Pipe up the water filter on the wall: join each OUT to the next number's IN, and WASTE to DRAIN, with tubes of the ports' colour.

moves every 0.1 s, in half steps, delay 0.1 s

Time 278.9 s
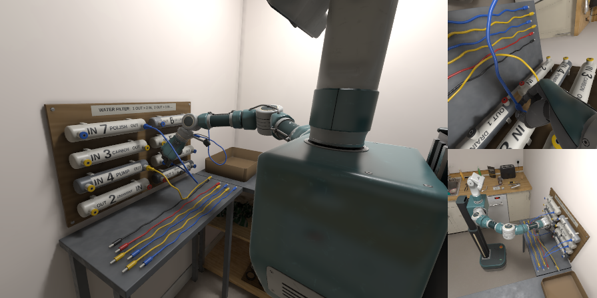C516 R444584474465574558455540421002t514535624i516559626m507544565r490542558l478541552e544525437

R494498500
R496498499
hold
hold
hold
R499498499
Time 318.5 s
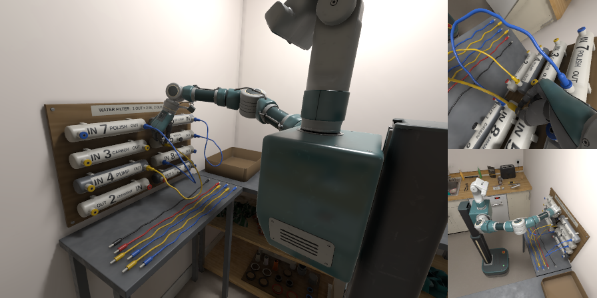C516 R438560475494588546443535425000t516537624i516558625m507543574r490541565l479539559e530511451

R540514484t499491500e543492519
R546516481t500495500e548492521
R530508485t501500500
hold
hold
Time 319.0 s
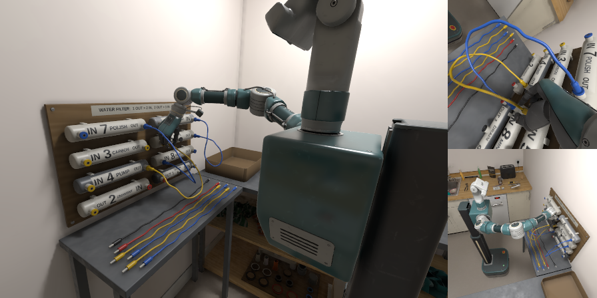C516 R446563472493588547443535426008t515530624i516562626m507543574r490541566l479539559e539510455

Rt500501500
Rt500503500i500496500
R503498497t500505500i500495500
Ri501494500
Rt500504500i501494500
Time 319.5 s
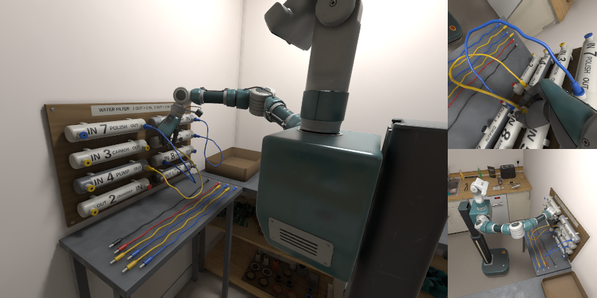C516 R445563472494588546443535425002t515534624i516558626m507543574r490541566l479539559e539510455

Rt500504500i501494500
Rt500504500i501494499
Rt500505500i501493498
Rt500507500i501493498
Rt500507497i501491497
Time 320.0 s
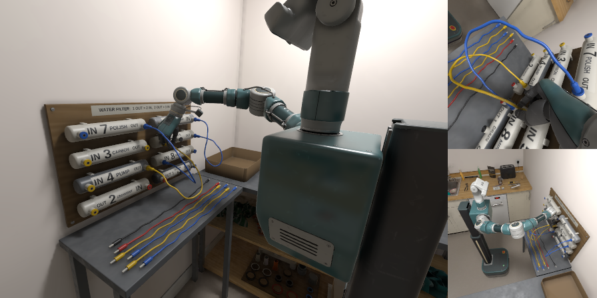C516 R445562472494588546443535425000t516537625i517554626m507543574r490541566l479539559e539510455

Rt501519493i503479492m500500497r500500498l500500498
Rt503528487i506470486r500500497
Rt503531486i506469484m500500497l501500497
Rm500500497r500500497
R500496497t502527489i505475488m500500497r500500497l501501498
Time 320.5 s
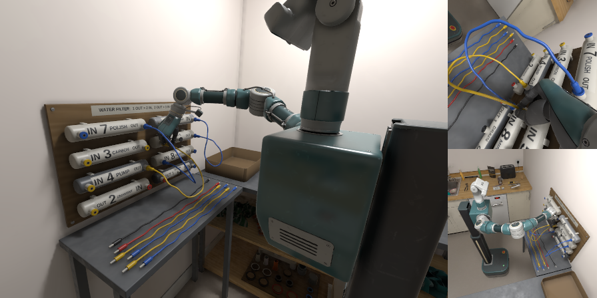C516 R445563472494588546443535425000t516538625i517550625m507543571r490541563l479539557e539510455

R496496499t501519493i503484493m500500497l500500498
R493496498t500516494i502486494m500500497r500500497l500500498
R492496500t501519494i503484494m500500497l500500498
Rt501521493i504481492m500500497r499501497l500501498
Rt501524491i504478490m500500497l500501498
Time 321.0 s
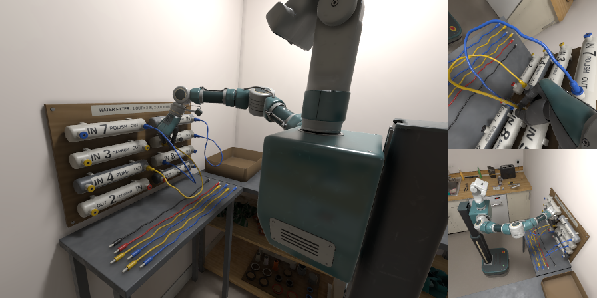C516 R445562472494589546443535425000t516538625i517551625m507544566r491541559l479540553e537510454

Rt502526489i505475488m500501498l500501498
Rt502529487i505473486r500501498
R496498499t503532485i506471484m500501499l500501499
R493498498r500501499
R490500498r500501499
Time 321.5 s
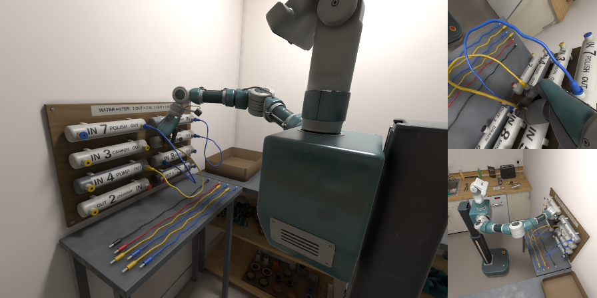C516 R444562472494589546443535425000t517538625i517550625m507545563r490542556l478541551e537510454

R487500501
R484498501
R482498501
R480500505
R480498505
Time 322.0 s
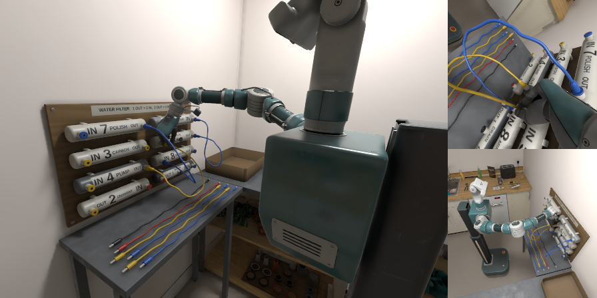C516 R444563472495589546444535425000t517538625i517549625m507545563r490543556l478542551e535511453

R481498507
hold
hold
hold
R483498508
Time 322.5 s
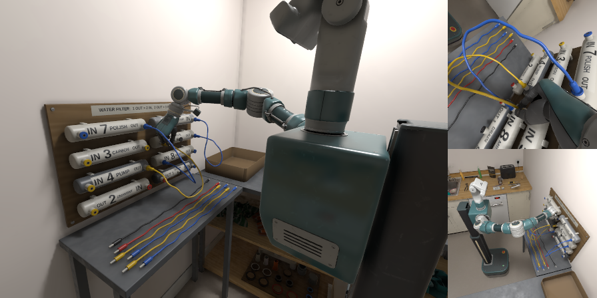C516 R444562472495589546444535425000t517538625i517549625m507545563r490543556l478542551e534511453

R483496508
R480496508
R477498508
R480502505
R480502505
